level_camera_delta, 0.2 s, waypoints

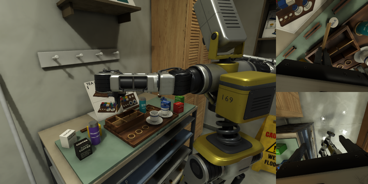R 638 304 962, 0 100 0, 81 0 -58, 110. L -148 372 855, 0 100 0, 99 0 -13, 4. Base. Camera 501, -1 31 95, 100 4 0

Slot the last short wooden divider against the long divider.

R500500500 L538501485500456500499 B500500500
